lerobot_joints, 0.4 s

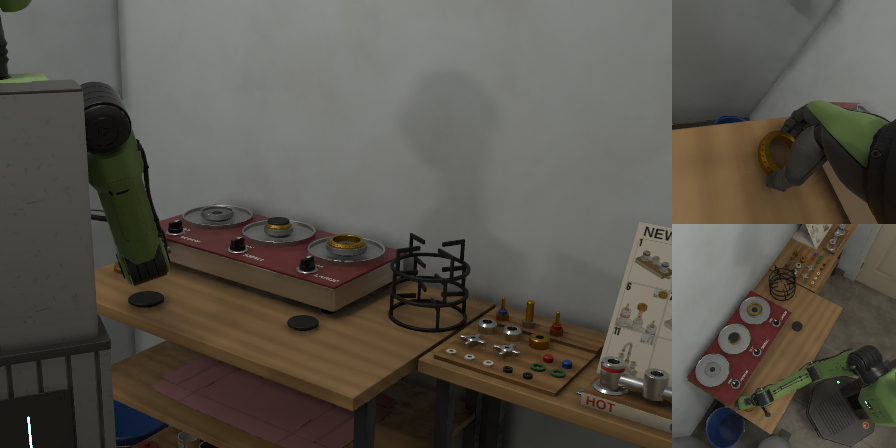R joints 16 15 89 -71 18, 569 -302 815, -2 -7 -100, 95 -32 0, 67, tips 15 6 125, 24 88 125, 7 89 125, -10 40 60. Torso joints 726. Base. Camera -1465 71 1559, 87 -39 -30, -41 -91 2
{"j1.pos": 16.0, "j2.pos": 15.3, "j3.pos": 89.5, "j4.pos": -71.2, "j5.pos": 17.6, "grip.pos": 70, "thumb_x.pos": 15.0, "thumb_y.pos": 6.1, "thumb_z.pos": 124.6, "index_x.pos": 23.7, "index_y.pos": 88.4, "index_z.pos": 125.2, "middle_x.pos": 6.5, "middle_y.pos": 88.7, "middle_z.pos": 125.2, "ring_x.pos": -9.9, "ring_y.pos": 40.5, "ring_z.pos": 59.5, "t1.pos": 725.8, "forward.pos": 0.0, "left.pos": 0.0, "turn_left.pos": 0.0}

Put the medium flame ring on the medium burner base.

{"j1.pos": 17.1, "j2.pos": 15.9, "j3.pos": 93.7, "j4.pos": -76.7, "j5.pos": 18.0, "grip.pos": 55, "thumb_x.pos": 16.1, "thumb_y.pos": 30.0, "thumb_z.pos": 122.4, "index_x.pos": 22.6, "index_y.pos": 75.1, "index_z.pos": 124.6, "middle_x.pos": 6.4, "middle_y.pos": 75.2, "middle_z.pos": 123.4, "ring_x.pos": -9.9, "ring_y.pos": 41.6, "ring_z.pos": 57.5, "t1.pos": 725.9, "forward.pos": 0.0, "left.pos": 0.0, "turn_left.pos": 0.0}
